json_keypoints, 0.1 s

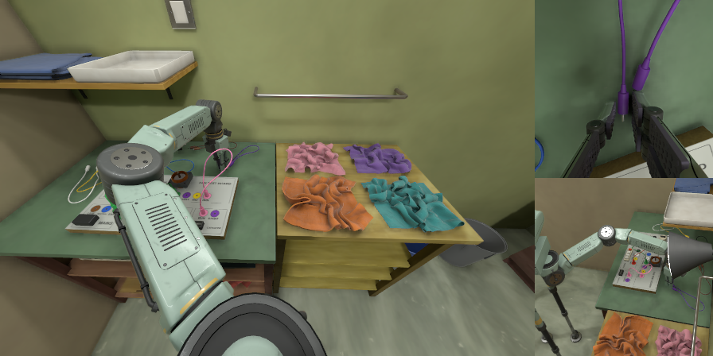R 866 71 22, 0 0 -100, -64 -77 0, 20. Base. Camera 237 -15 519, 72 -13 -69, -18 -98 0
{"arm": {"points": [866.3, 71.3, 142.3, 878.9, 86.8, 22.3, 853.5, 55.9, 22.3]}, "base": [0.0, 0.0, 0.000]}

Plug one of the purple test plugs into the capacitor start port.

{"arm": {"points": [866.4, 71.3, 140.6, 878.8, 87.0, 20.6, 853.3, 56.1, 20.6]}, "base": [0.1, 0.2, 0.000]}
